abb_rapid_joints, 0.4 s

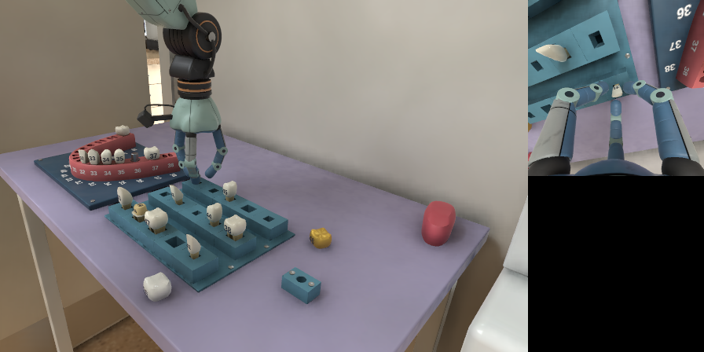R joints -3 26 96 -1 48 -35, 498 32 49, 1 0 -100, 77 63 1, 26, tips 0 -21 147, 18 10 147, -19 11 147. Torso joints 198. Base. Camera 94 -510 335, 68 62 -40, 68 -73 4
MoveAbsJ [-3.5,25.7,95.6,-0.6,47.9,-35.4], vmax, fine, tool0;
g_MoveTo 26.2;
Set_thumb [0.0,-21.1,147.1];
Set_index [17.9,10.3,147.0];
Set_middle [-18.6,10.7,147.1];
Set_torso [198.3];
Set_base [0.0,0.0,0.0];

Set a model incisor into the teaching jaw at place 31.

MoveAbsJ [-3.7,25.5,96.1,-0.7,47.7,-33.4], vmax, fine, tool0;
Set_thumb [0.0,-21.7,146.8];
Set_index [17.8,10.4,147.1];
Set_middle [-18.5,10.4,147.1];
Set_base [-0.1,-0.1,0.0];
